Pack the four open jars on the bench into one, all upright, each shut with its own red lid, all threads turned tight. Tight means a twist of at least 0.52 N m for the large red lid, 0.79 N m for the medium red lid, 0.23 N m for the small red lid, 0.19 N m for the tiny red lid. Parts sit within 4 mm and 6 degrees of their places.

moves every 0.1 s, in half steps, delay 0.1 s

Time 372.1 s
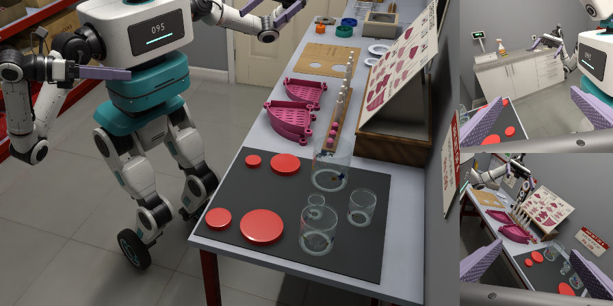C538 R430621493593526525534463413128e347675490 L518614561431526433430499571128e533655642

hold
R500494500 L500494500
R500482500e500482500 L500482500e500482500
R500466500e500466502 L500466500e498466500
R500454500e500454498 L500454500e500456500
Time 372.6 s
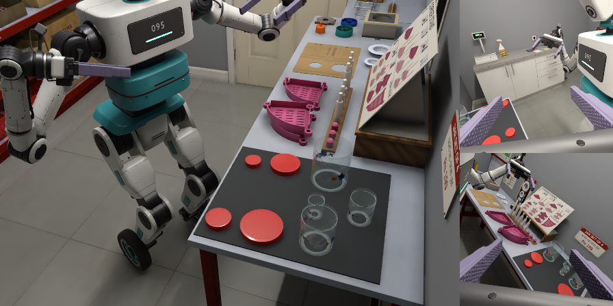C538 R430617493593526525534463414128e347670490 L518609561431526433430499571128e533650642

R500448500e497450492 L500450500e504452499
R500454500e499454496 L500454500e502456500
R500460500e500460500 L500458500e500458500
R500462500e500464502 L500462500e498462500
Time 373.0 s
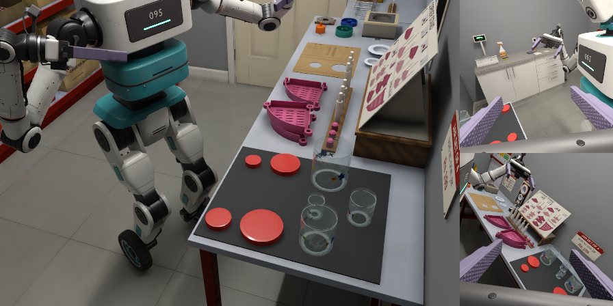C538 R430605493593526525534463414128e347660489 L518598561431526433430499571128e534640642

R500472500e504472511 L500472500e494470503
R500488500e504488511
hold
hold
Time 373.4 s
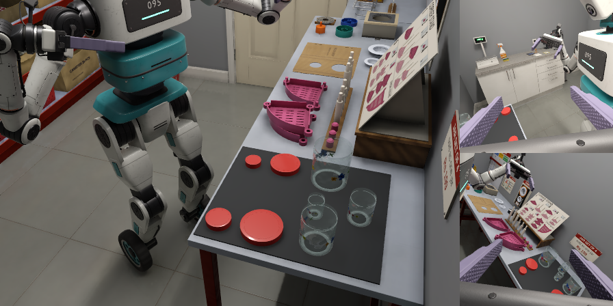C538 R430603493593526525534463413128e347656491 L518596561431526433430499571128e533636642

hold
hold
hold
B507500496
B519500490
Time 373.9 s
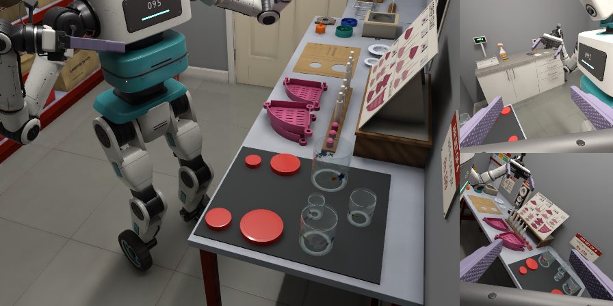C538 R430603493593526525534463413128e347656490 L518595561431526433430499571128e534636641

B532500483
B543499477
B552498471
B558498468
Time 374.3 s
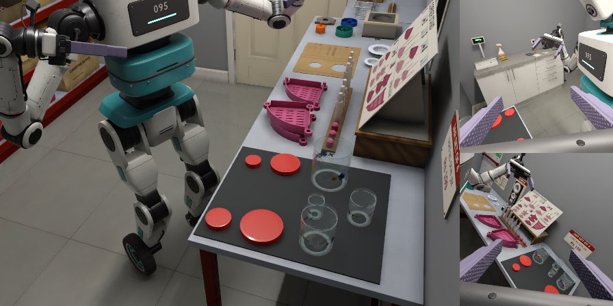C538 R435602481595526519528463412128e353656481 L527595544427526437434499575128e549636619

B561498466
R500500498 B561498466
B558498468
R498500500 B553499471
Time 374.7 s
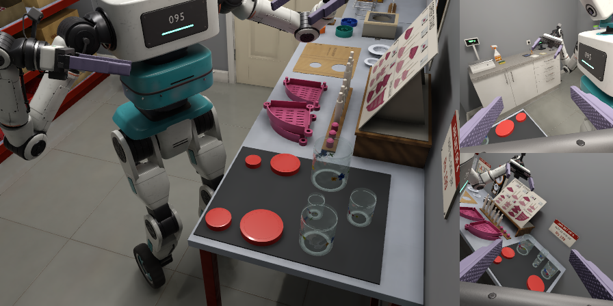C538 R442603456596526508518463409128e360656468 L541596508420526446444499583128e570636585

L498498500 B545499475
B535499481
B523500487
L499498504 B510500494
